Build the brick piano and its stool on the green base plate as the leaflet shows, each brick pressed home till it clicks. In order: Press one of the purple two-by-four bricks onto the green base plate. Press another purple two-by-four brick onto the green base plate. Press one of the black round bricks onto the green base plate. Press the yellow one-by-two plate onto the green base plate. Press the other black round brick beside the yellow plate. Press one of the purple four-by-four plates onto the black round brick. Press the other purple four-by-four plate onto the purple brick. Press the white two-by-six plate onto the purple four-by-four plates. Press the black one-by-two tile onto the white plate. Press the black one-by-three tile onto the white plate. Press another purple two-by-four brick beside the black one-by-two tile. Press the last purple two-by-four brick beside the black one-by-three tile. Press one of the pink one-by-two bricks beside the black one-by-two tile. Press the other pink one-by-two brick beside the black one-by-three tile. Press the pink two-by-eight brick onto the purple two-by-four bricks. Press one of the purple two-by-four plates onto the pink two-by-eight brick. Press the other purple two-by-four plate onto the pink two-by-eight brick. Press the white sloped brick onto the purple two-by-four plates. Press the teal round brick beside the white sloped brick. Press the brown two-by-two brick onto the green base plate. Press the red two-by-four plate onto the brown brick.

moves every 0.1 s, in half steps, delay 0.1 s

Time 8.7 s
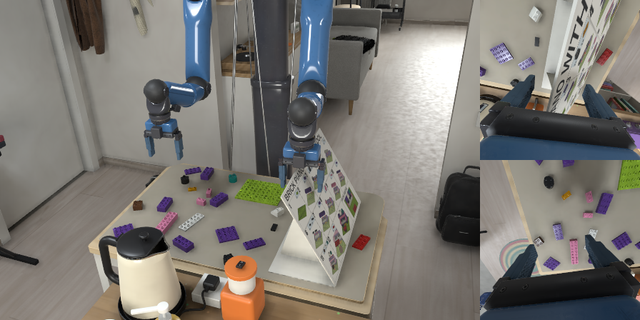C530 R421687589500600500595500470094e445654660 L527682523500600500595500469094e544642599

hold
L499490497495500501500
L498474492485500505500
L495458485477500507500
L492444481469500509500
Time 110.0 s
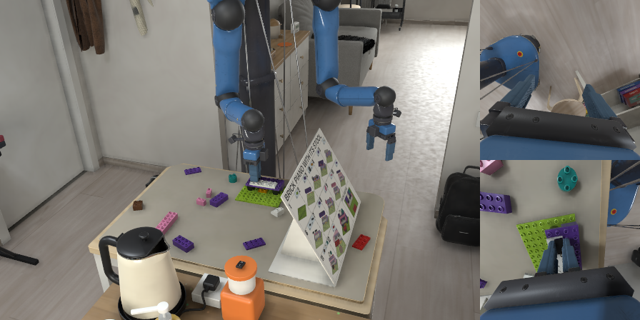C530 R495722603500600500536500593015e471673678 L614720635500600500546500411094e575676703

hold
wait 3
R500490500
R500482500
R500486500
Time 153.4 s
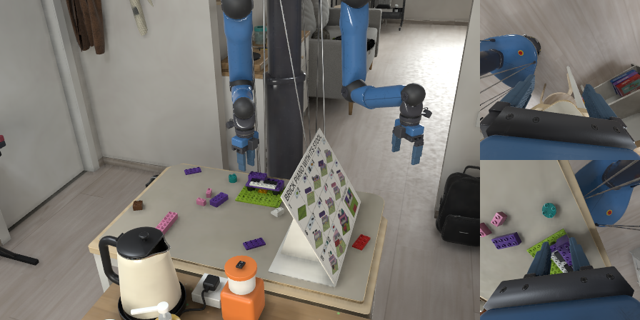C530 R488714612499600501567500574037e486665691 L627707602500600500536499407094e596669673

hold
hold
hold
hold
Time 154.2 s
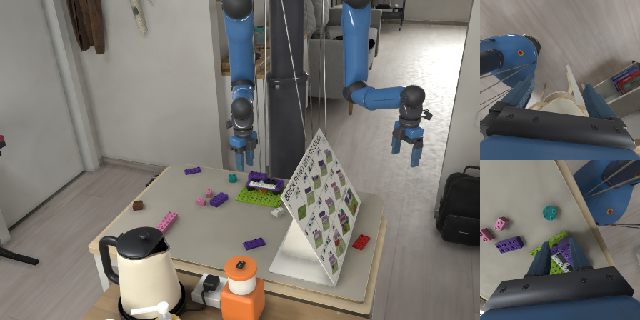C530 R486715611499600500573500568037e488665690 L626707599500600499534499406094e596669671

R446508439498592499500
R443518433497602501500
R443526433499604502500
R445530436500600500500
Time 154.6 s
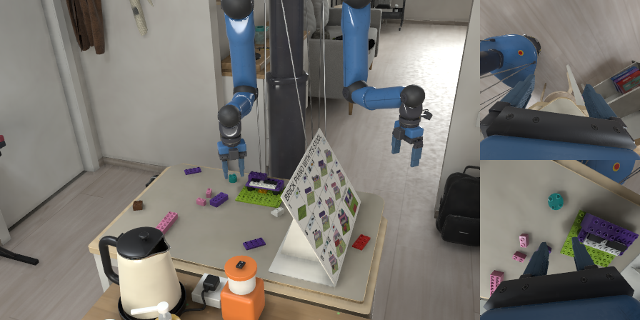C530 R475717599500600500600500509046e490668676 L626707600500600499534499406094e596669671

R448528443500592500500
R460524457499568502500
R474518473499544502500
R488508488499522502500
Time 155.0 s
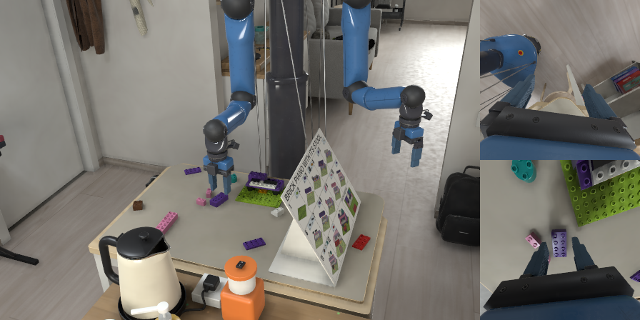C530 R464723586500600500584500446046e487669662 L626707599500600499534499406094e596669671

R498500496
hold
hold
R500500500
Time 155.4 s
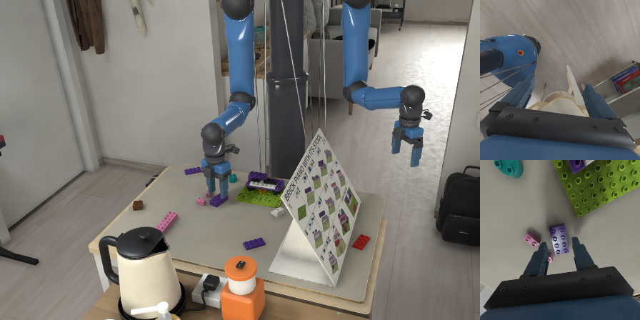C530 R462724585499600500578501438046e487669661 L626707600500600499534499406094e596669671

hold
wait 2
R501508503
R501516503
R501518503
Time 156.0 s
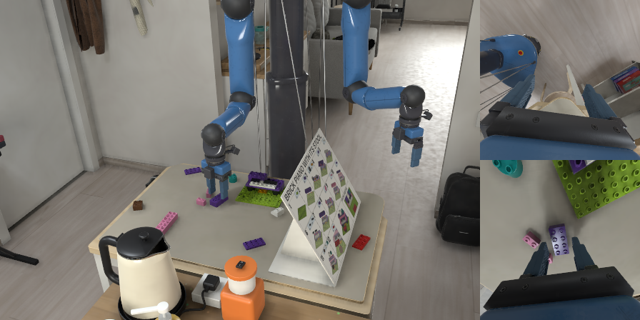C530 R462726585499600500578501438046e487669661 L626707599500600499534499406094e596669671

R500516500
R500512500
R500508500
R500504500
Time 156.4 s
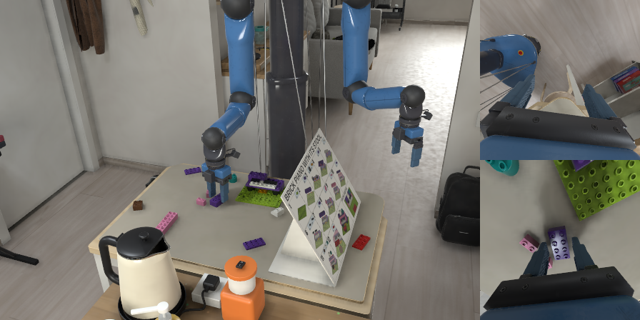C530 R462729585499600500578501438046e487669661 L626707599500600499534499406094e596669671

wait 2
R500500500500500500460
R500500500501500498460
R500500500500500500460
hold
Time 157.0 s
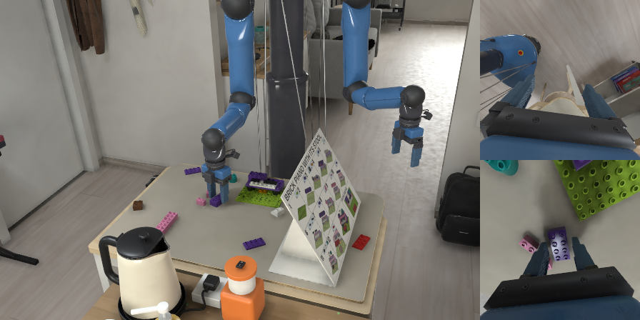C530 R462729585500600500578500438040e487669661 L626707599500600499534499406094e596669671

R502498501498500499468
hold
hold
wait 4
R502478501500498500500
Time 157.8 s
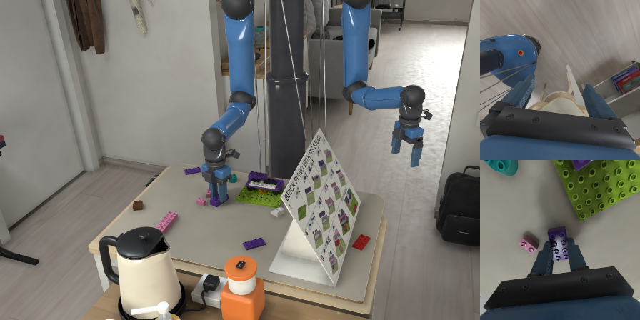C530 R462729585500600499578500438030e487669661 L626707599500600499534499406094e596669671

R507458504500492500500
R521456508502478501500
R537464513502460501500
R558468521500440500500
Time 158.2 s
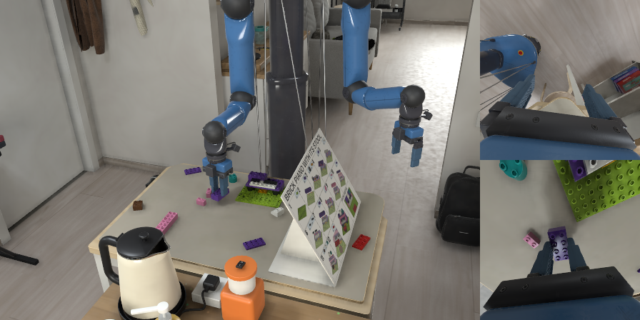C530 R465723586499600499583500444030e487669662 L626707599500600499534499406094e596669671

R573470526501422498500
R583470529501412498500
R587472529501406498500
R587476529500406500500
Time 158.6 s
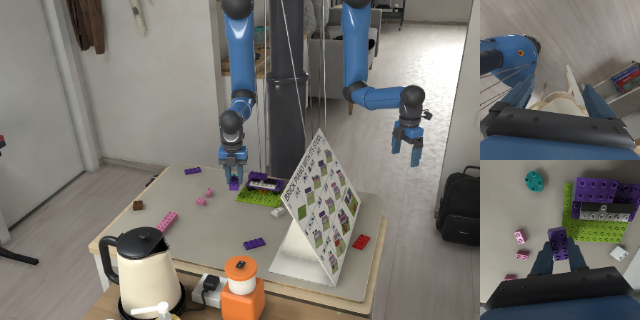C530 R480716591499600500600500496030e488669669 L626707599500600499534499406094e596669671

R587484529500406500500
R589492530501406498500
R585496530503408499500
R573498526501420498500
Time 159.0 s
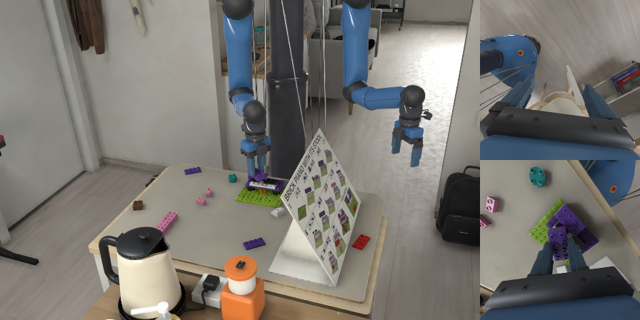C530 R499712597499600499578501563030e485669675 L626707600500600499534499406094e596669671

R559502519501438498500
R539510512501458498500
R522516506500476500500
R510512503500490500500
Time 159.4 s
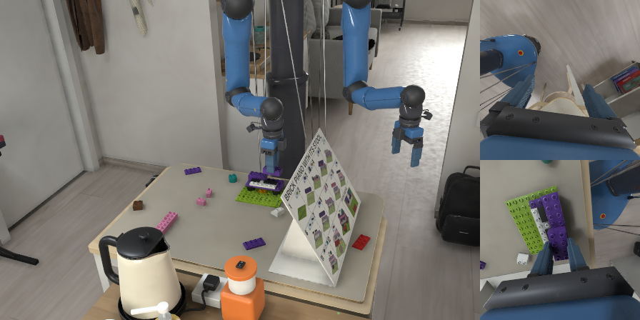C530 R512712602499600500539500592030e482668674 L626707600500600499534499406094e596669671

hold
hold
hold
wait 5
R501502498
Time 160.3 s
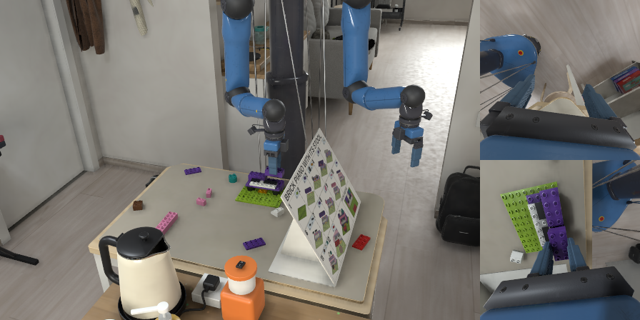C530 R513714602499600500535500594030e482668674 L626707599500600499534499406094e596669671

R501506498
R501512498
R500520500
R500520500
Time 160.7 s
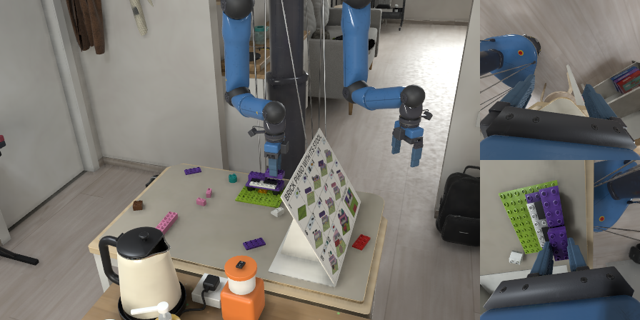C530 R513716602499600500535500594030e482668674 L626707599500600499534499406094e596669671

R500516500
R497512501
R496510500
R498506499
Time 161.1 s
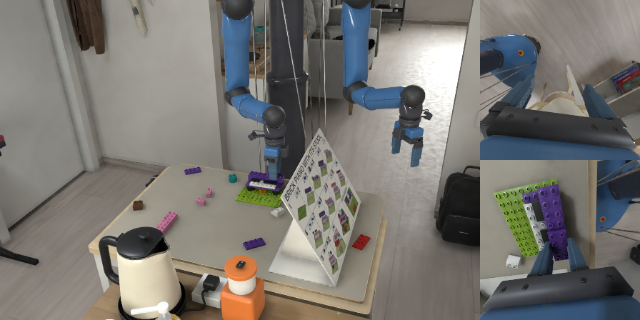C530 R513720602499600500535500594030e482668675 L626707599500600499534499406094e596669671

R500506500
R500514500
R500522500
R500528500
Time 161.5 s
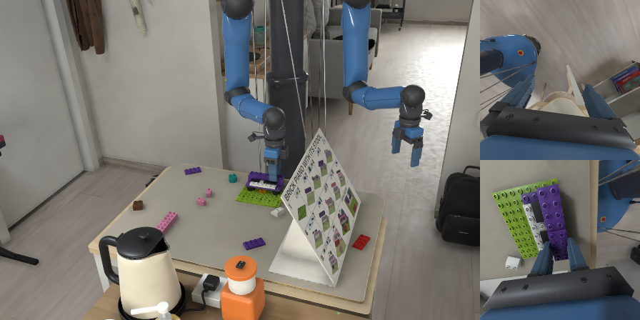C530 R513721601499600500535500594030e482668675 L626707600500600499534499406094e596669671

R500528500
hold
hold
R500514500
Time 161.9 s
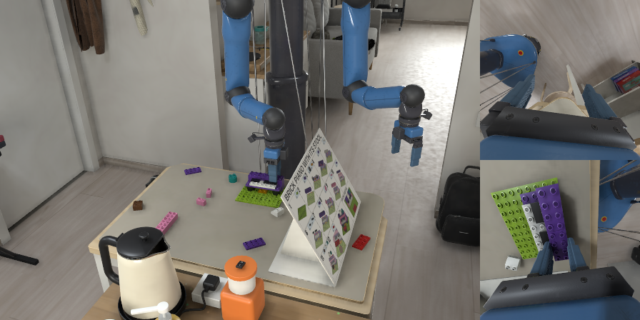C530 R513722601499600499535501594030e482668675 L626707600500600499534499406094e596669671

R500504500503500499510
R500502500503500499507
hold
R501500503
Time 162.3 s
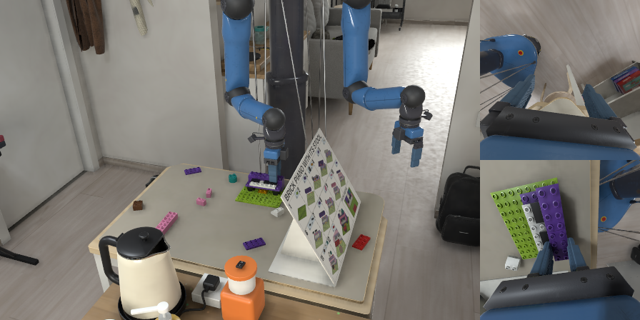C530 R513722601500600500535500594033e482669675 L626707599500600499534499406094e596669671

hold
hold
hold
R498480499500502500500
R494464499500504500493
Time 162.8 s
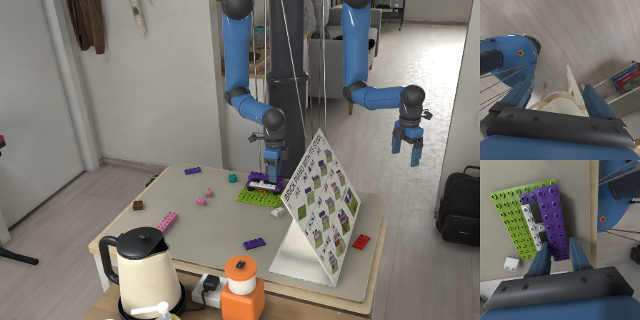C530 R513722602500600500535500594037e482668675 L626707600500600499534499406094e596669671

R476468497500514500500
R454482495500528500500
R424494494500548500500
R398500490500562500500
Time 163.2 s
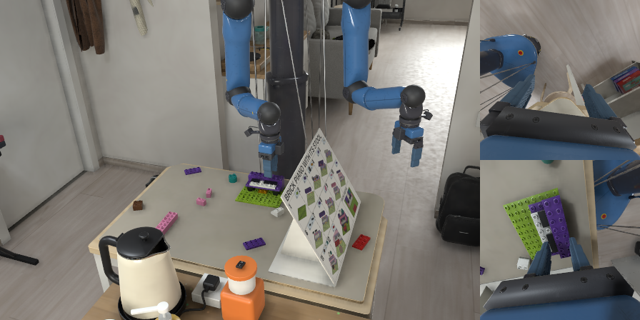C530 R508715601500600500546500589037e483668676 L626707599500600499534499406094e596669671

R383504488499572502500
R379508488499576502500
R379518488499576502500
R380526486501574503500
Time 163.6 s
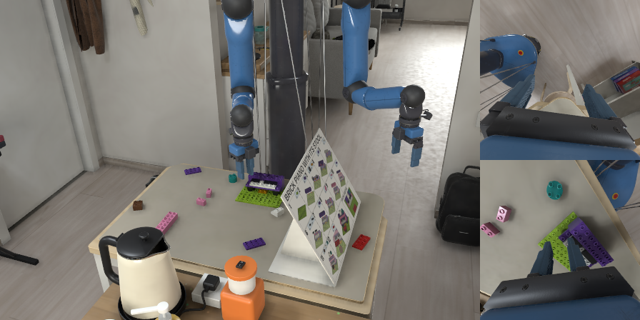C530 R484716599501600500584499554030e488668678 L626707600500600499534499406094e596669671

R386530487501570503500
R397530489501564503500
R422524493501548503500
R450516493499530502500
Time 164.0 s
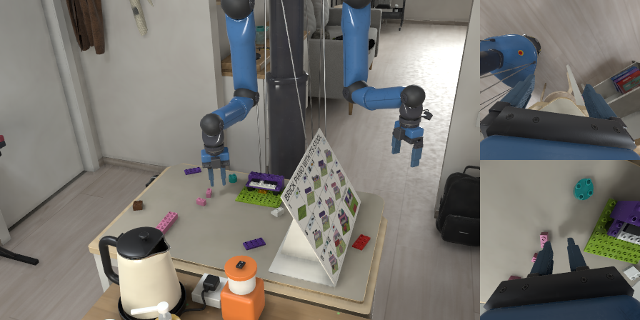C530 R459722596501600500600499504030e490669670 L626707599500600499534499406094e596669671

R476508497499514502500
hold
R500500500
hold
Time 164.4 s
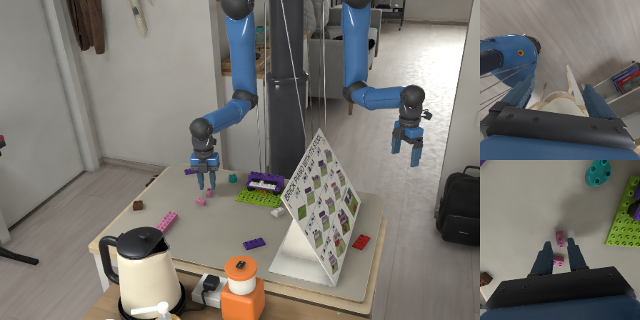C530 R452725596500600500600500490030e489669667 L626707599500600499534499406094e596669671

hold
R502508501
R504516500500502500500
R503516502
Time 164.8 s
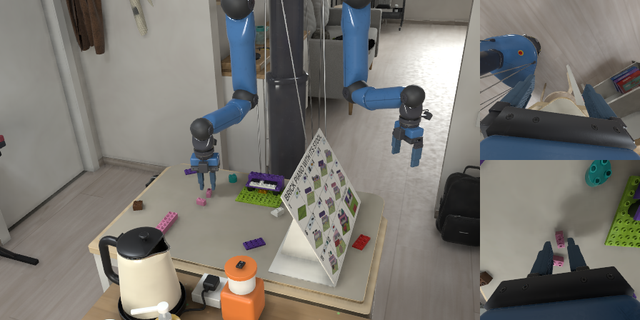C530 R453725596500600500600500491030e489669667 L626707599500600499534499406094e596669671

R500514500
R500512500
R500510500
R500506500
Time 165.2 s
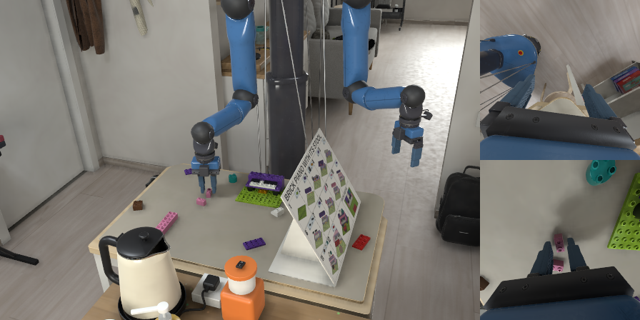C530 R453729596500600500599500490030e489669667 L626707600500600499534499406094e596669671

hold
hold
R500500500500500500470
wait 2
R500498500
hold
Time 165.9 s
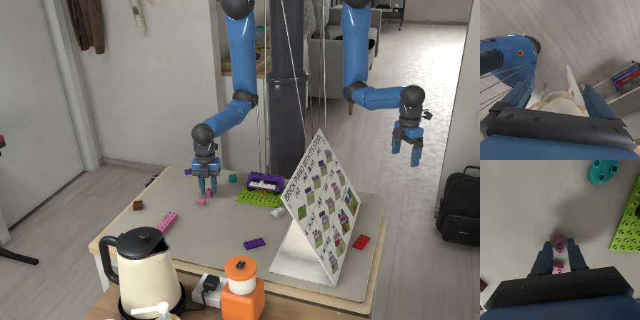C530 R453730596500600500599500490030e489669667 L626707599500600499534499406094e596669671

hold
hold
hold
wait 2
R502480501
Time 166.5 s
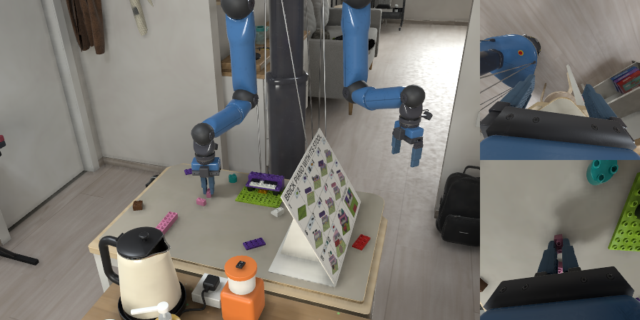C530 R453729596500600500599500490014e489669667 L626707599500600499534499406094e596669671

R506460501
R520456505500504500500
R538464507500508500500
R564468510500514500500
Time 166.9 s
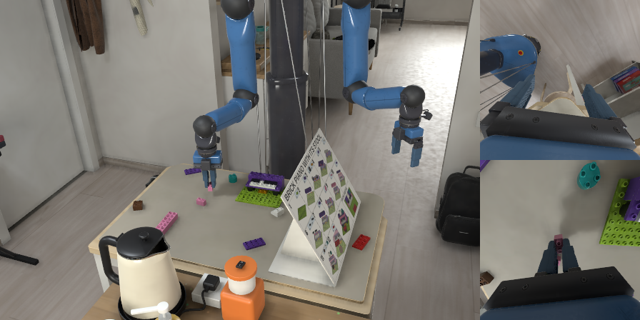C530 R456722596500600500599500488014e490669668 L626707599500600499534499406094e596669671

R585470514501518498500
R597468514501520498500
R598468515501520498500
R587476515499518497500
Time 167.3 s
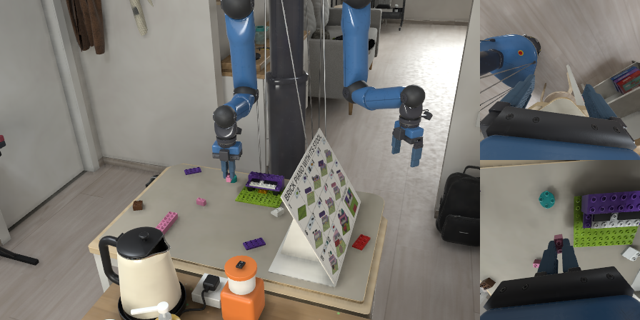C530 R475715599499600500597501474014e490668676 L626707600500600499534499406094e596669671

R567488510499514497500
R544502505501510498500
R526512504500506500500
R512510503
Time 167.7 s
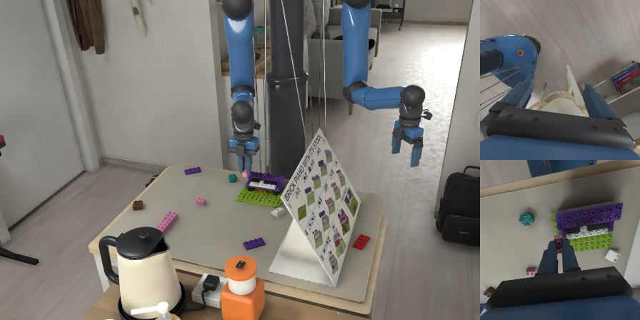C530 R488713601500600500594500465014e487668680 L626707600500600499534499406094e596669671

hold
hold
hold
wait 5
R501512498
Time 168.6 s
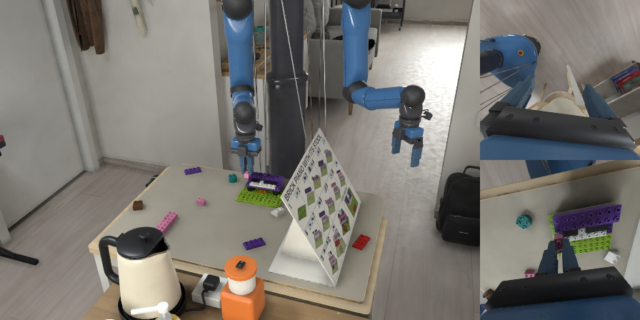C530 R489714601500600500594500465014e487668680 L626707599500600499534499406094e596669671

R499522497
R499522497
R500518500
R502514501
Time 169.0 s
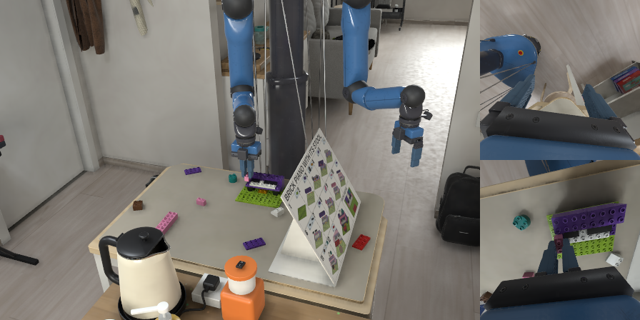C530 R489718601500600500594500465014e487668680 L626707599500600499534499406094e596669671

R503510502501500498500
R503506502
R502506501
R500510500
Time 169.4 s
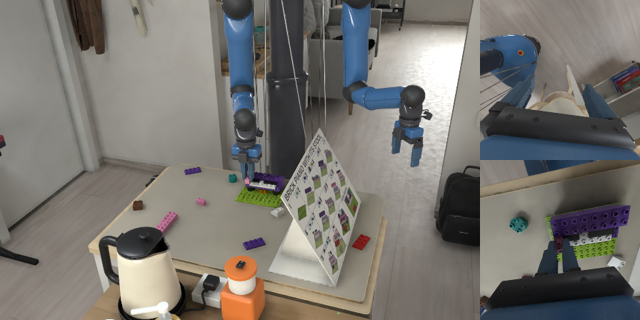C530 R489720601500600500594500465014e487668681 L626707600500600499534499406094e596669671

R500516500
R500516500
R500516500
hold
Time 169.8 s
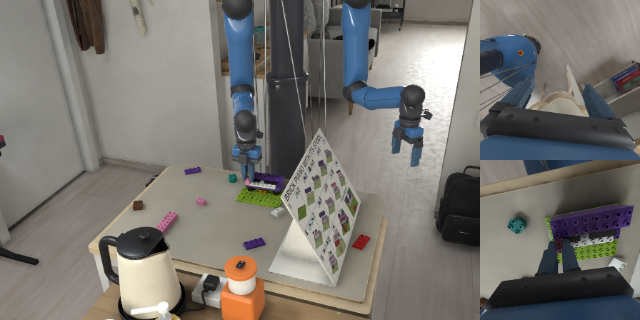C530 R489721601500600500594500465014e487667681 L626707600500600499534499406094e596669671

hold
R500508500
R500502500500500500510
R500500500500500500507
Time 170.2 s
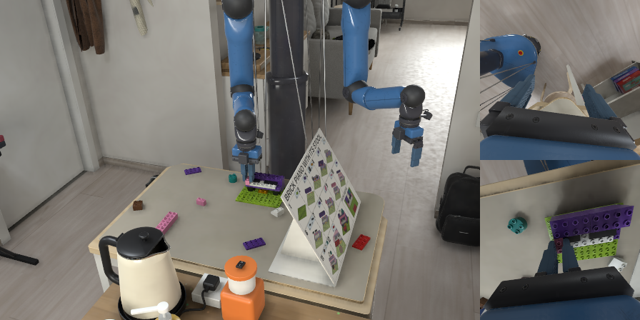C530 R489721601500600500594500465014e487668681 L626707600500600499534499406094e596669671

hold
hold
hold
hold
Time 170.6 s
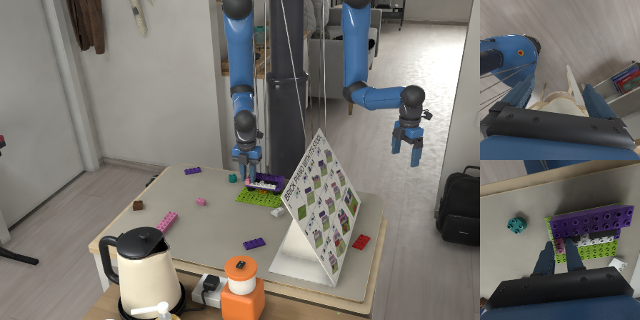C530 R489722601500600500594500465024e486668681 L626707599500600499534499406094e596669671

hold
hold
R498480499500502500500
R494462499500508500509
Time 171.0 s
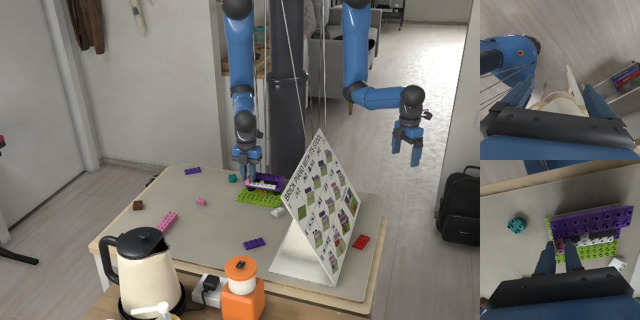C530 R489721601500600500594500465021e486668681 L626707599500600499534499406094e596669671

R484468492500520500500
R469486486500536500500
R447498475500562500500
R430508469502582501500
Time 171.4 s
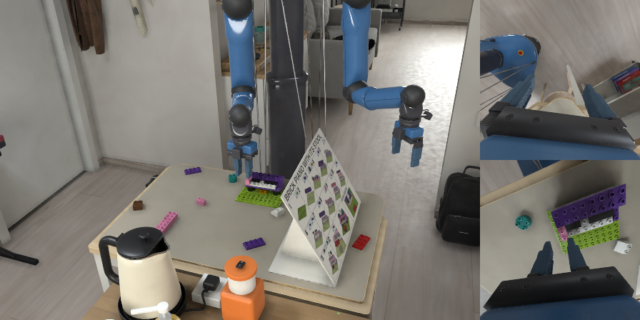C530 R484716599500600500584499445030e488668679 L626707600500600499534499406094e596669671

R418514465502594501500
R417518464500598500500
R415520463499598502500
R414522464499598502500
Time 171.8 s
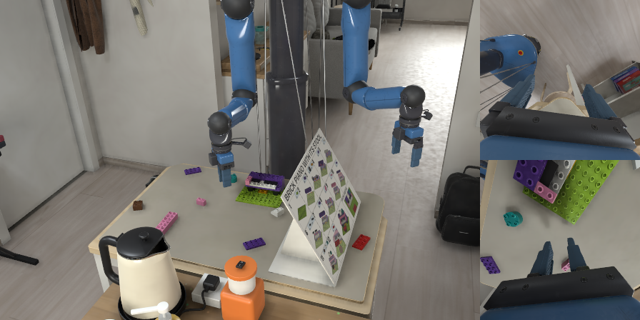C530 R466719591501600500527500404030e489669669 L626707599500600499534499406094e596669671

R420520466499594502500
R428518468500586500500
R444516476500564500500
R465514484501540503500
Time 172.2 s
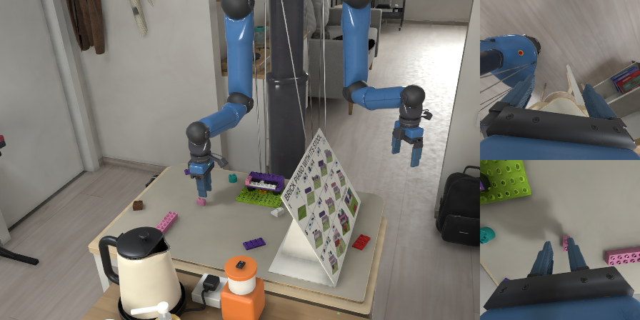C530 R449723584501600500461500408030e484669657 L626707599500600499534499406094e596669671

R485508493501520503500
hold
hold
R500498500
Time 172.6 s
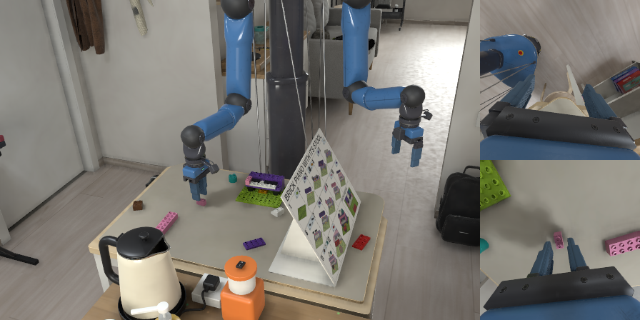C530 R446725583500600500449500414030e483669654 L626707599500600499534499406094e596669671

hold
hold
hold
R501508503
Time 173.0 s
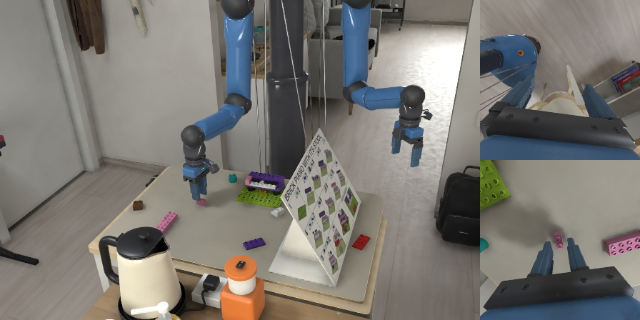C530 R446725582500600500449500414030e483669654 L626707599500600499534499406094e596669671

R502514504
R501516503
R500516500
R500514500
